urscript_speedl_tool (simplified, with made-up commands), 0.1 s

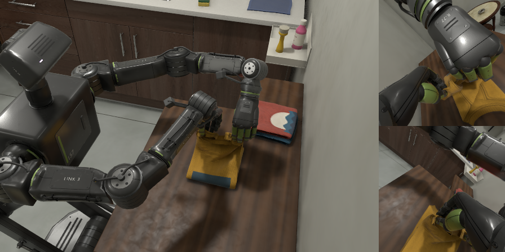R 52 800 808, 0 100 -1, 25 1 97, 1, tips 14 37 125, 21 52 126, 4 53 126, -13 48 122, -28 49 109. L 163 799 779, 0 100 0, 26 0 96, 0, tips 15 -41 124, 21 -56 126, 4 -54 126, -12 -48 122, -27 -50 110. Base. Camera 933, 0 70 72, 100 -1 0

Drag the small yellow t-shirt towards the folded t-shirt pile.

right: speedl(in_tool([0.001, 0.063, 0.073, 0.00, 0.00, 0.00]), a=5)
right: rq_move(255)
right: set_thumb([0.000, 0.000, 0.000])
right: set_index([0.000, 0.000, 0.000])
right: set_middle([0.000, 0.000, 0.000])
right: set_ring([0.000, 0.000, 0.000])
right: set_little([0.000, 0.000, 0.000])
left: speedl(in_tool([0.001, 0.064, 0.074, 0.00, 0.00, 0.00]), a=5)
left: rq_move(255)
left: set_thumb([0.000, 0.000, 0.000])
left: set_index([0.000, 0.000, 0.000])
left: set_middle([0.000, 0.000, 0.000])
left: set_ring([0.000, 0.000, 0.000])
left: set_little([0.000, 0.000, 0.000])
set_base([0.000, 0.000, 0.00])
